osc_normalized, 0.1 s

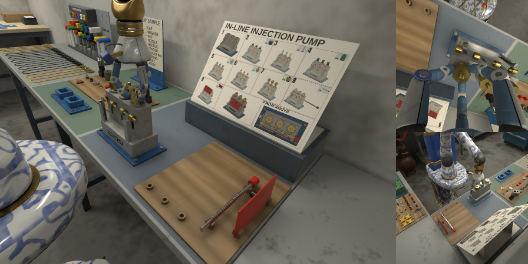R 411 44 990, 1 -1 -100, 15 99 -1, 33, tips 0 -25 147, 22 12 147, -21 12 147. Base. Camera 110 -453 1237, 63 56 -54, 69 -72 7

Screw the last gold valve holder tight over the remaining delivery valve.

[0.000, 0.000, 0.000, 0.000, 0.000, 0.000, 0.79, 0.000, 0.000, 0.000, -0.004, -0.006, -0.013, 0.010, -0.006, -0.013, 0.000, 0.000, 0.000]
